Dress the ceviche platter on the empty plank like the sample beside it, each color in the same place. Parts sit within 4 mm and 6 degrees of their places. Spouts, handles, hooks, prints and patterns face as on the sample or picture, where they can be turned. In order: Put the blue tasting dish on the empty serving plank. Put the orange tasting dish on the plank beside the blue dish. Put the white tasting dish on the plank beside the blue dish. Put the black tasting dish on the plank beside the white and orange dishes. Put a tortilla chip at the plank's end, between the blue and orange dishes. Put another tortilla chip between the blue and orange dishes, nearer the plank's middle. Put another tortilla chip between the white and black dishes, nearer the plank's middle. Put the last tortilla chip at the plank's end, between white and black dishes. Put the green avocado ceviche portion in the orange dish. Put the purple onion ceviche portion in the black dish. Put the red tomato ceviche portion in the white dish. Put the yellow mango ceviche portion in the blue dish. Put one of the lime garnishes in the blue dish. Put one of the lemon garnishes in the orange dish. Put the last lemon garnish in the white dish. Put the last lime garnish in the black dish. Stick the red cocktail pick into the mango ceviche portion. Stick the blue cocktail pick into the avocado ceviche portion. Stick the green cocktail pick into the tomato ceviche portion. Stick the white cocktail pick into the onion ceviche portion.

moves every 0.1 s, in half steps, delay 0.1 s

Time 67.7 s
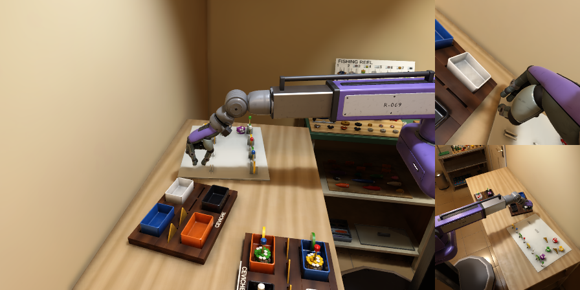C527 R485627473499600501401499516012t515534622i523561623m506562623r492531578l482532570e539575469

R520498613500496500500
R522498612500496500500
R523498614499494498500
R523498614499494498500
R521500615500496500500
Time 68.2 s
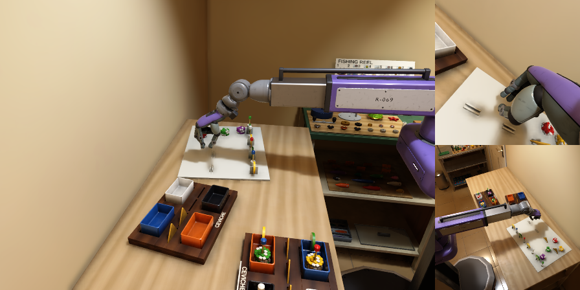C527 R491627503500600501401500511012t515534622i523561623m506562623r492531578l482532570e543575496

R520500613500496500500
R522500612500496500500
R521502611500496500500
R518506599500496500500
R516508583
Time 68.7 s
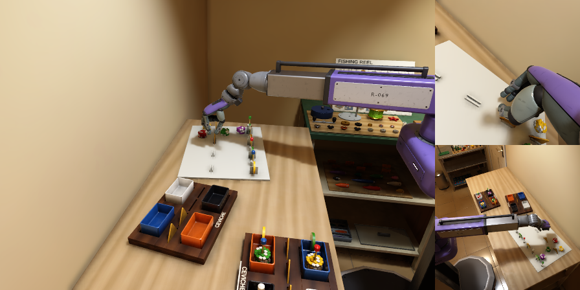C527 R496627532500600500400500507012t515534622i523561623m506562623r492531578l482532570e546575522

R512512554
R508512529
R505508511
hold
hold
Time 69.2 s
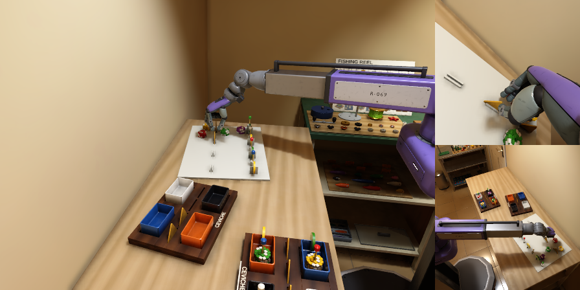C527 R498630545500600500400500506012t515534622i523561623m506562623r492531578l482532570e547578534

hold
hold
hold
R501498497
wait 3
R498504501
R496510502
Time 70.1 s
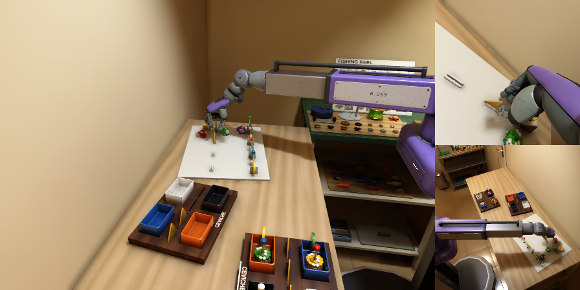C527 R498630545500600500400500506012t515534622i523561623m506562623r492531578l482532570e547578533

R498524501
R502532499
R502532499
R502522499
R502510499
